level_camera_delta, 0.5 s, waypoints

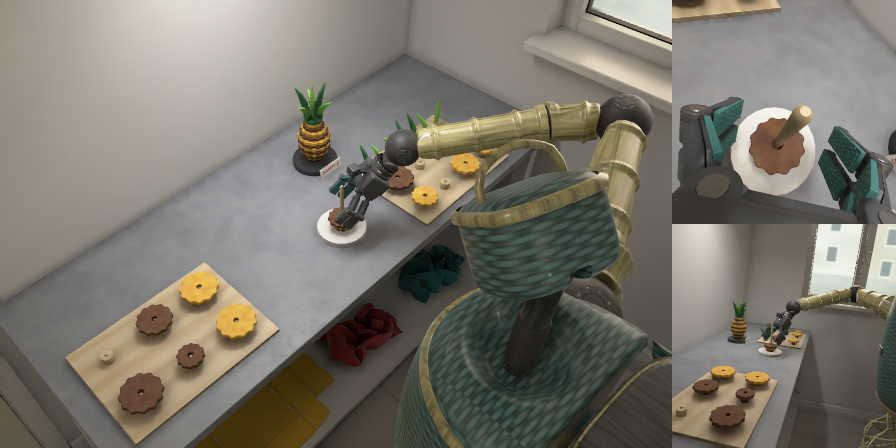R 4 1138 1118, -64 76 -10, -12 3 99, 98. Base. Camera 1997, 0 73 68, 100 1 0

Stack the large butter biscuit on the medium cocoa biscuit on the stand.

R579469547500505500500 B500500500
